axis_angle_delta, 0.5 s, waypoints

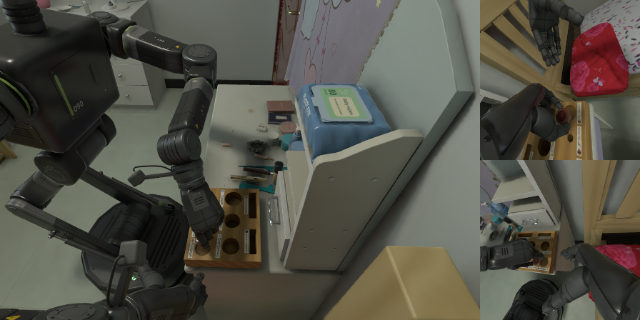R 446 -351 164, -41 67 -62, 87 7 -49, 96, tips 15 -12 123, 21 106 124, 4 106 125, -13 107 122, -28 104 102. L 457 -232 81, -1 1 -100, -64 77 1, 19, tips 15 -22 124, 15 -69 125, 7 -45 64, -10 -42 58, -22 -41 52. Base. Camera 608 -510 639, -14 69 -71, 98 20 0

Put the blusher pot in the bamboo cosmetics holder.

right position: 0.0 0.0 0.0
left position: 0.2 -1.3 -0.7; rotation: -0.59 -0.80 0.14 0.4; gripper: 0.4; thumb: 0.0 -0.6 -0.1; index: 0.0 0.7 -0.1; middle: 0.0 0.0 0.0; ring: 0.0 0.1 0.1; little: 0.0 0.0 0.0
base: 0.0 0.0 0.0
